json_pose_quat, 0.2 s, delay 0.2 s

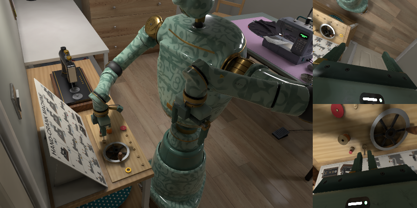R 435 -150 85, 1 1 -100, 20 98 1, 16. L 338 258 381, 0 0 -100, 0 100 0, 110. Base. Camera 802 599 940, -53 -57 -63, -77 64 7
{"right": {"position": [0.435, -0.150, 0.085], "rotation": [0.003, 0.100, 0.995, 0.005], "gripper": 0.016}, "left": {"position": [0.338, 0.258, 0.381], "rotation": [0.002, 0.000, 1.000, 0.000], "gripper": 0.110}, "base": [0.000, 0.000, 0.000]}

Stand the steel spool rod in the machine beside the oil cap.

{"right": {"position": [0.436, -0.150, 0.052], "rotation": [0.004, 0.100, 0.995, 0.005]}}
